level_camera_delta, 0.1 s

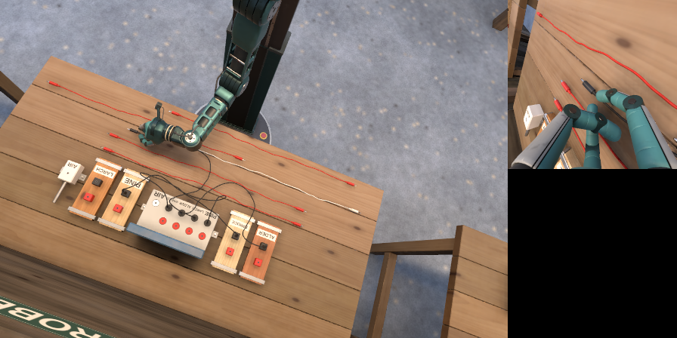R -256 1161 463, -66 72 23, 68 70 -24, 24, tips 0 29 107, 14 8 152, -14 8 153. Base. Camera 1194, 15 95 27, 99 -16 0

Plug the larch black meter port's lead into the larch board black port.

R486508505500499499499t500500500i500500500m500500500
